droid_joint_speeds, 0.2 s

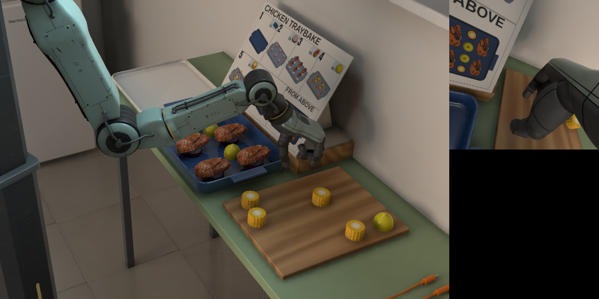R joints 42 13 99 0 -76 2, 528 -372 937, 0 1 -100, 73 -68 -1, 31, tips 19 22 149, 19 91 150, 8 52 89, -13 48 80. Torso joints 745. Base. Camera -662 -1079 1900, 64 52 -56, 64 -77 2

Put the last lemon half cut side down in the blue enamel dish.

[0.27, 0.38, -0.55, -0.04, 0.16, 0.07, 0.73, 0.000, 0.000, 0.000, 0.000, 0.000, 0.000, 0.000, 0.000, 0.000, 0.000, 0.000, 0.000, 0.000, 0.000, 0.000, 0.00]
